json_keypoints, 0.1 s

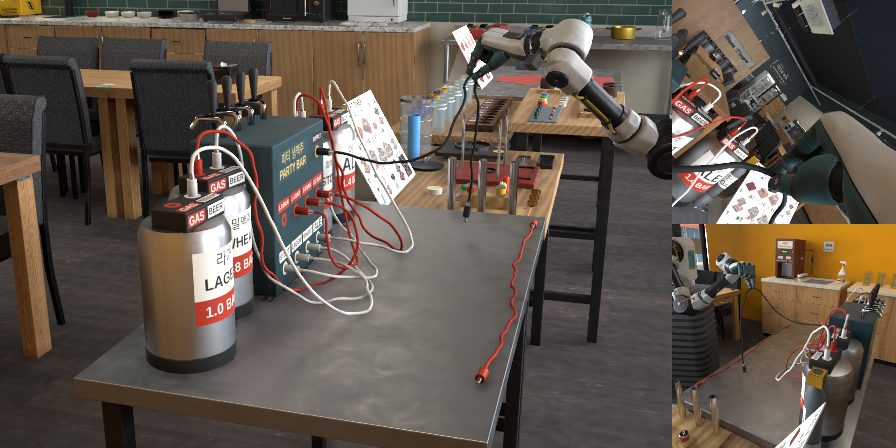R 542 -509 398, 35 -61 -71, 64 -40 66, 0, tips 15 39 126, 16 56 127, 6 45 63, -10 43 56, -22 42 51. Base. Camera 1074 1253 630, -13 -95 -30, -99 13 0
{"arm": {"points": [500.4, -435.0, 482.8, 535.8, -504.7, 391.1, 548.5, -512.6, 404.3], "thumb": [15.3, 39.5, 126.2], "index": [16.0, 55.6, 126.7], "middle": [6.3, 44.9, 62.9], "ring": [-10.3, 43.2, 56.0], "little": [-22.0, 41.5, 51.1]}, "base": [0.0, 0.0, 0.000]}

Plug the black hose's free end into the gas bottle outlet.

{"arm": {"points": [500.3, -434.8, 482.9, 535.7, -504.4, 391.3, 548.4, -512.4, 404.5], "thumb": [16.9, 62.1, 118.4], "index": [19.8, 34.8, 118.9], "middle": [6.3, 45.0, 62.9], "ring": [-10.8, 43.7, 55.2], "little": [-21.5, 41.3, 51.5]}}
